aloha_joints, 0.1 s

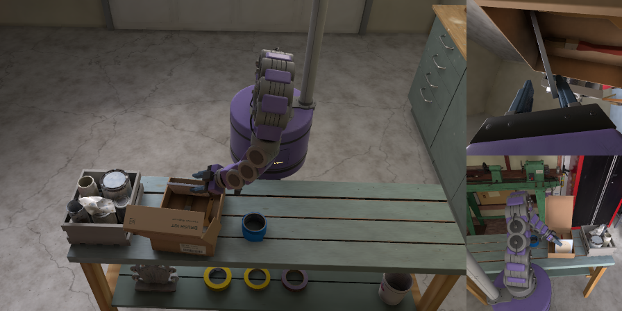R joints 11 16 -6 30 120 -18 -44, 364 -282 125, -31 -76 -57, 92 -9 -37, 46. Torso joints 191. Base. Camera 1392 -115 1288, -71 -2 -70, -3 100 0
[0.188, 0.274, -0.101, 0.527, 2.101, -0.308, -0.765, 0.49, 0.191, 0.000, 0.000, 0.000]

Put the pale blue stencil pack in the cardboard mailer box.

[0.199, 0.271, -0.070, 0.520, 2.093, -0.311, -0.814, 0.49, 0.191, 0.000, 0.000, 0.000]
